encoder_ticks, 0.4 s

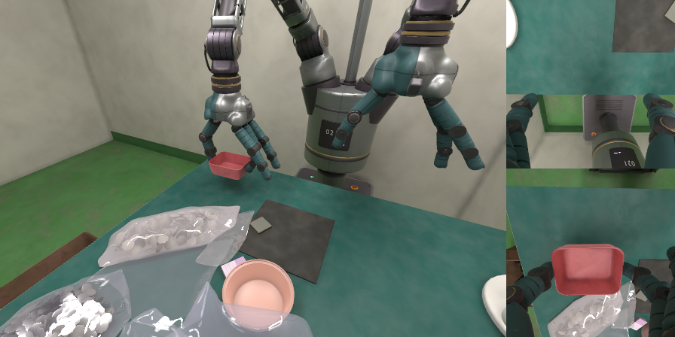R joints 4 39 0 98 -29 44 -74, 703 -251 100, 1 1 -100, -2 100 1, 118, tips 0 -80 232, 37 146 221, 0 66 234, -37 146 221. L joints -21 29 -20 104 -14 51 102, 648 187 222, 0 0 -100, 0 -100 0, 202, tips 0 119 232, 37 -164 207, 0 -117 234, -37 -164 207. Torso joints 24. Camera 1276 129 491, -76 -39 -52, -46 89 -1
2093,2488,2052,3167,1723,2552,1205,118,0,-80,232,37,146,221,0,66,234,-37,146,221,1806,2374,1821,3234,1892,2624,3213,202,0,119,232,37,-164,207,0,-117,234,-37,-164,207,24

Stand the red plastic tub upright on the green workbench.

2132,2494,2031,3209,1708,2497,1198,103,0,-77,232,37,146,221,0,62,235,-37,146,220,1806,2374,1821,3234,1891,2623,3213,202,0,120,232,37,-165,206,0,-117,234,-37,-165,206,24
